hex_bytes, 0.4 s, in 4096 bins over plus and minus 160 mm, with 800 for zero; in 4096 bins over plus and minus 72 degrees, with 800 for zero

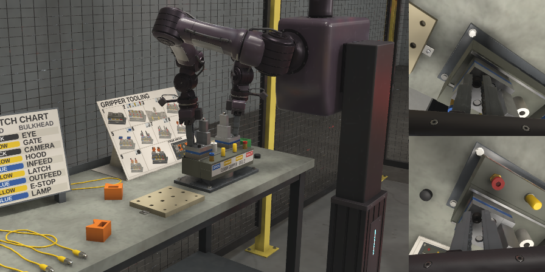R 122 516 2045, -8 100 1, -8 0 -100, 12. L -39 518 1900, 9 100 -1, 16 0 99, 11. Base. Camera 657, 0 25 97, 100 -1 0

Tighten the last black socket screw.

80380380280E8048B5C127FE8087F38137FD8ABC26800800800
